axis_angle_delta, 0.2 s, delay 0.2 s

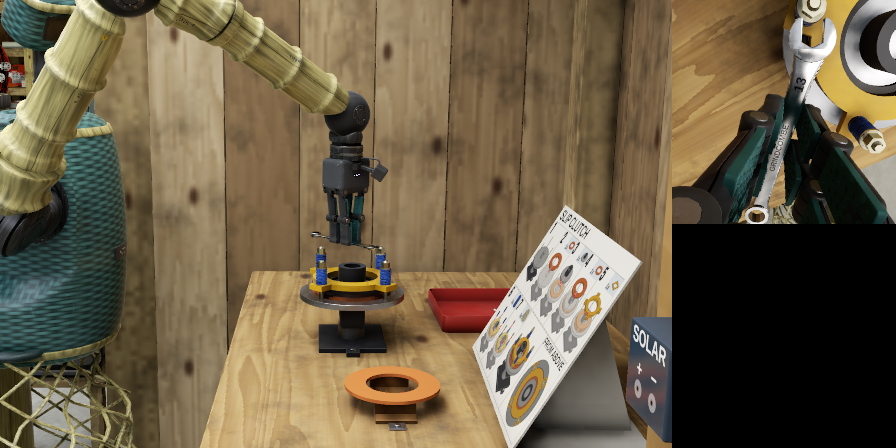R 680 -63 177, 0 -1 -100, -60 -80 1, 13. Base. Camera 881 -1688 512, -13 97 -19, 99 14 1

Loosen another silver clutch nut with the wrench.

position: -5.7 -2.5 2.5; rotation: 0.01 0.00 1.00 12.5; gripper: 0.0
base: 0.0 0.0 0.0
